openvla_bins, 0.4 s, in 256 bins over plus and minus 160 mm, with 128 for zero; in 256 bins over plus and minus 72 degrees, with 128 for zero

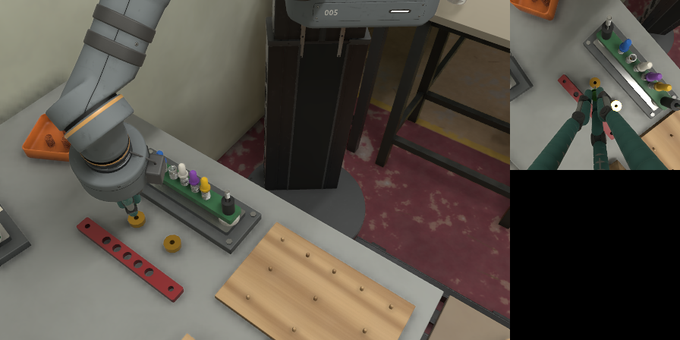R -213 57 789, -10 41 91, 60 -71 38, 11. Base. Camera 737, 0 -64 -77

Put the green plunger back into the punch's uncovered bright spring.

140 91 91 118 132 126 7 128 128 128
